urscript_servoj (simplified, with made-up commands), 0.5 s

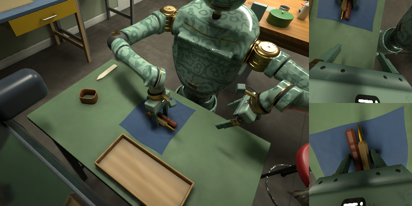R joints 101 17 -85 94 -119 95 -42, 521 19 860, 1 26 -97, 100 -1 0, 60. L joints 96 75 -63 125 -93 99 -68, 423 237 964, 1 -50 -86, -100 0 -1, 110. Torso joints 188. Base. Camera 936 235 1505, -55 -34 -76, -59 80 7
right: servoj([1.7692, 0.3034, -1.4866, 1.6395, -2.0811, 1.6532, -0.7319])
right: rq_move(116)
left: servoj([1.6765, 1.3072, -1.0938, 2.1814, -1.6301, 1.7207, -1.1866])
left: rq_move(0)
set_torso([0.188])
set_base([0.000, 0.000, 0.0000])

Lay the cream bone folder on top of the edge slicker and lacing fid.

right: servoj([1.8347, 0.3059, -1.4626, 1.6416, -2.0391, 1.7050, -0.7478])
left: servoj([1.6766, 1.3076, -1.0935, 2.1824, -1.6299, 1.7205, -1.1860])
set_base([0.000, 0.000, 0.0001])
